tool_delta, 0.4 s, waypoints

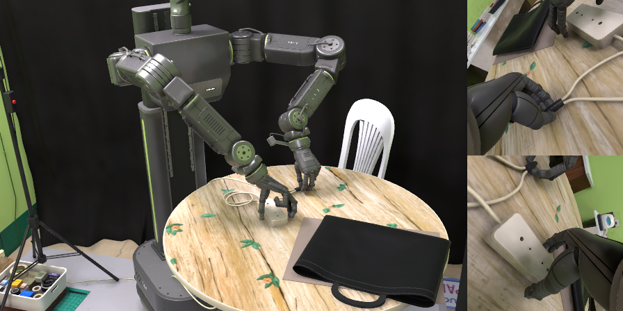R 83 780 1286, 2 92 -38, 97 8 24, 70, tips 13 -2 104, 20 80 105, 5 81 105, -8 34 55, -18 33 50. L 176 787 1456, -4 99 10, -44 -10 89, 8, tips 13 -28 104, 20 -48 105, 5 -49 105, -9 -36 47, -18 -35 43. Camera 1530, -2 42 91, 100 4 0

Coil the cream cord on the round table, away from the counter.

R501500500499500500480t500512500i500489500m500489500r500500500l500500500 L500500501500500500492t503480492i498511495m499508496r500500500l500500500
